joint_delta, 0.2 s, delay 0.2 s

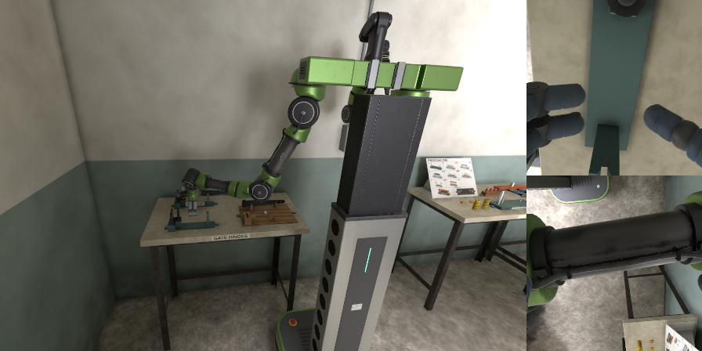R joints -3 77 129 -2 114 2, 271 -206 1545, 0 0 -100, 100 0 0, 126, tips 0 -75 146, 12 74 147, -12 74 147. L joints 67 18 79 34 -78 113, 339 691 920, -3 4 -100, 100 5 -3, 40, tips 0 29 129, 12 -28 130, -12 -28 130. Torso joints 747. Base. Camera -857 557 1584, 92 -18 -35, -18 -98 5

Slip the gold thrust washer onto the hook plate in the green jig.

R498500500499500500500 L445367716504428590501t500500500i500500500m500500500 B500500500
